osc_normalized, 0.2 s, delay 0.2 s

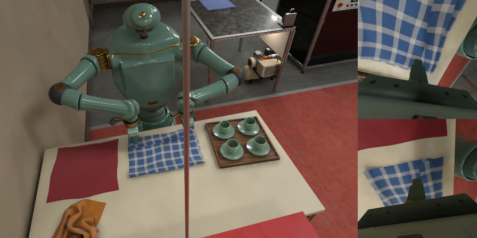R 470 -132 862, 0 0 -100, -100 0 0, 0. L 462 124 849, -1 1 -100, -100 -2 1, 0. Base. Camera 1304 -94 1774, -71 15 -69, 23 97 -2

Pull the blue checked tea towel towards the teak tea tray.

[0.020, 0.030, -0.097, 0.000, 0.000, 0.000, 1.00, 0.029, -0.007, -0.074, 0.000, 0.000, 0.000, 0.99, 0.000, 0.000, 0.000]
